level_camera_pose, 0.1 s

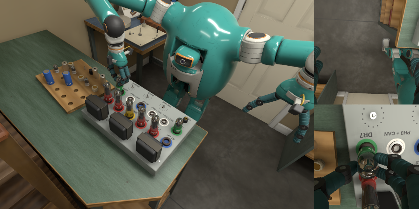R -112 520 616, 3 100 -3, 79 -4 -61, 19, tips 0 -19 145, 12 19 146, -12 16 147. L 376 377 319, 0 100 0, -79 0 61, 126, tips 0 75 145, 12 -74 147, -12 -74 147. Base. Camera 650, 8 73 68, 99 -11 0
R472630404503600497579496439019t500500500i500500500m500500500 L594594330500600500421500561126t500500500i500500500m500500500 B500500500

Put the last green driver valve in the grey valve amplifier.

R472632404502600496579496439004t500518492i500486495m500485494
